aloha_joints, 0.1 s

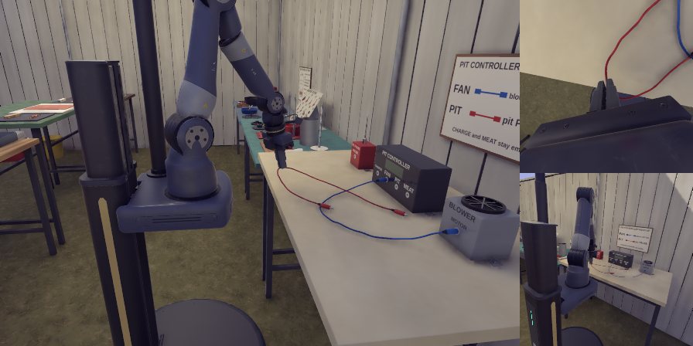R joints -26 19 123 1 23 -2, 354 144 86, 22 11 -97, 47 -88 0, 4. Torso joints 519. Base. Camera 156 -885 438, 11 93 -35, 99 -11 1
[-0.453, 0.337, 2.153, 0.010, 0.403, -0.043, 0.03, 0.519, 0.000, 0.000, 0.000]

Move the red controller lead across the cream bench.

[-0.562, 0.408, 2.104, -0.024, 0.390, 0.071, 0.06, 0.519, 0.000, 0.000, 0.000]
